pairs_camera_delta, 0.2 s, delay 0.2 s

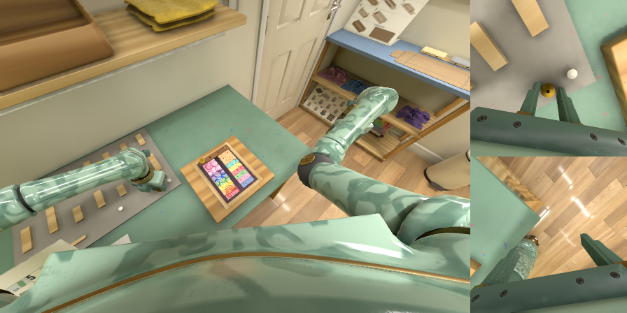R 412 -54 638, 0 52 86, 99 -9 6, 110. L -308 127 634, -1 52 86, 100 6 -3, 30. Base. Camera 636, 0 -52 -86

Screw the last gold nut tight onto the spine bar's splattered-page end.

R: position x=+0 y=+0 z=+0 | L: position x=+0 y=+2 z=+3 rotation rx=+0.1 ry=+0.0 rz=+0.0 grip=-30 | base forward=+0 left=+0 turn_left=+0.0
